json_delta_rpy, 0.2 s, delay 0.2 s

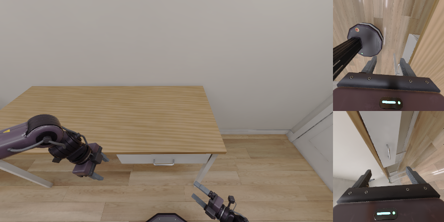R 290 -144 766, 66 73 -18, -26 0 -97, 100. L 338 273 927, 0 -21 -98, 100 2 0, 66. Base. Head 0 45. Camera 134 0 1482, 71 0 -71, 0 -100 0

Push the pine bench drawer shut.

{"done": true}
